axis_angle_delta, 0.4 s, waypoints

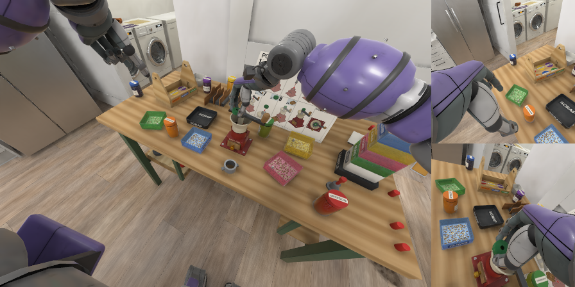R 542 84 209, -9 12 -99, 80 61 0, 24, tips 15 25 124, 24 63 126, 6 64 125, -10 43 56. L 428 329 357, 32 -13 -94, -36 -93 0, 44, tips 15 -6 124, 15 -87 125, 6 -44 74, -10 -40 66. Base. Head 18 49. Camera 138 24 502, 62 21 -76, 31 -95 0

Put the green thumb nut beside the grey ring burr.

right position: -7.2 2.8 -6.6; rotation: 0.28 0.13 -0.95 27.8; gripper: 0.9; thumb: 0.3 2.0 -0.6; index: -0.2 -1.1 -0.4; middle: 0.0 -0.8 -0.3; ring: 0.0 0.0 0.0
left position: 0.0 0.0 0.0; gripper: 4.5; thumb: 0.0 0.1 0.0; index: 0.0 0.0 0.0; middle: 0.0 0.0 0.1; ring: -0.1 0.0 0.0
base: 0.0 0.0 0.0
